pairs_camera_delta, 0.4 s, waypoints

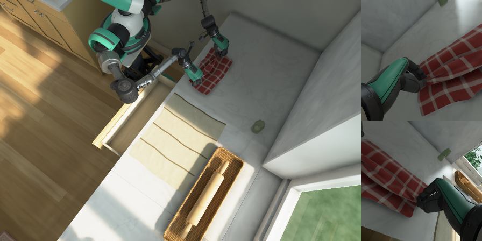R 90 -234 1288, 2 35 93, 83 51 -21, 0, tips 15 37 125, 21 51 126, 4 51 126, -13 47 122, -28 49 109. L 234 -401 1352, 3 37 93, -84 -49 22, 0, tips 16 -41 123, 21 -55 125, 4 -54 125, -13 -49 122, -27 -51 110. Base. Camera 2082, -2 -36 -93

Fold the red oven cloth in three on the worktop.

R: position x=-15 y=-4 z=+18 rotation rx=+0.1 ry=-0.3 rz=+0.1 thumb thumb_x=+2 thumb_y=+20 thumb_z=-8 index index_x=-1 index_y=-11 index_z=-4 middle middle_x=+0 middle_y=-6 middle_z=-3 ring ring_x=+0 ring_y=+1 ring_z=+0 little little_x=+0 little_y=+0 little_z=+0 | L: position x=-15 y=-4 z=+15 rotation rx=+0.1 ry=-0.2 rz=+0.1 grip=+1 thumb thumb_x=+1 thumb_y=-12 thumb_z=-5 index index_x=-1 index_y=+9 index_z=-4 middle middle_x=+0 middle_y=+5 middle_z=-2 ring ring_x=+0 ring_y=-1 ring_z=+0 little little_x=+0 little_y=+0 little_z=+0 | base forward=+0 left=+0 turn_left=+0.0
